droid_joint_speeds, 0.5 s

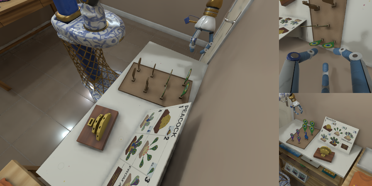R joints -14 60 0 40 -29 83 -49, 697 28 236, 8 -48 -88, 40 82 -41, 49, tips 0 -32 146, 28 16 147, -28 16 146. Torso joints 563. Base. Camera 687 -589 669, -22 47 -85, 87 48 4

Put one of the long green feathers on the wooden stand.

[-0.03, 0.05, -0.03, -0.07, -0.05, -0.02, -0.01, 0.66, 0.000, 0.000, 0.000, 0.000, 0.000, 0.000, 0.000, 0.000, 0.000, 0.000, 0.000, 0.000, 0.000]
